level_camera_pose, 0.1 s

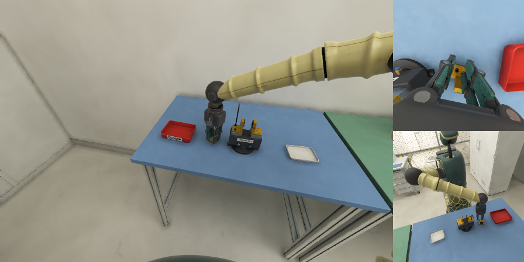R 81 497 575, 1 100 2, -76 0 65, 24. Base. Camera 549, 0 63 78, 100 0 0
R520624394501600502424500565024 B500500500

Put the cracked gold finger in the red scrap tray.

R522615392502600505422499563024
